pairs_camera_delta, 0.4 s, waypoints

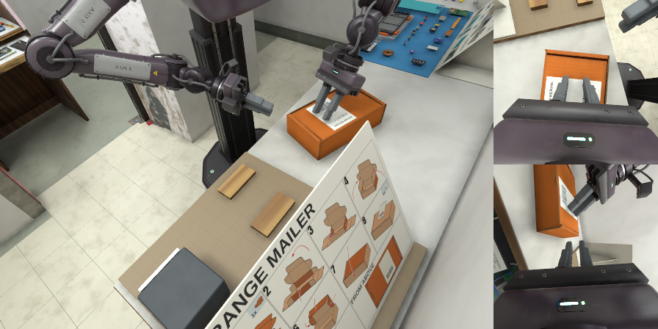R 55 -146 790, 90 41 -14, 5 -42 -91, 13. L 198 -137 790, -33 81 49, -54 -59 61, 28. Base. Camera 627, -11 -63 -77

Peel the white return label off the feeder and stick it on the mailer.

R: position x=-15 y=+9 z=-6 rotation rx=-1.2 ry=-0.1 rz=-1.9 grip=+40 | L: position x=+1 y=+3 z=+5 | base forward=+0 left=+0 turn_left=+0.0
